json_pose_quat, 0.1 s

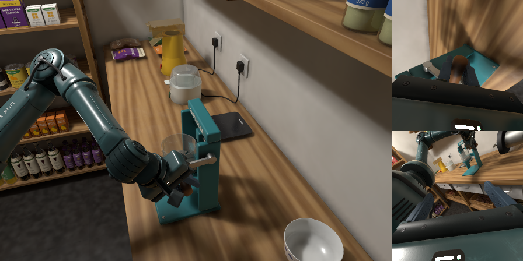R 290 -83 1138, -4 100 -7, 96 2 -29, 110. L 440 503 1108, 28 58 -77, -55 -55 -62, 24. Camera 679 97 1625, -38 71 -60, 88 47 -1
{"right": {"position": [0.290, -0.083, 1.138], "rotation": [0.558, -0.578, -0.447, -0.394], "gripper": 0.110}, "left": {"position": [0.440, 0.503, 1.108], "rotation": [0.341, -0.881, 0.327, -0.032], "gripper": 0.024}}

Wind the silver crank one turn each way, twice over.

{"right": {"position": [0.291, -0.081, 1.138], "rotation": [0.557, -0.579, -0.447, -0.393]}, "left": {"position": [0.456, 0.521, 1.056], "rotation": [0.329, -0.885, 0.329, -0.026], "gripper": 0.001}}
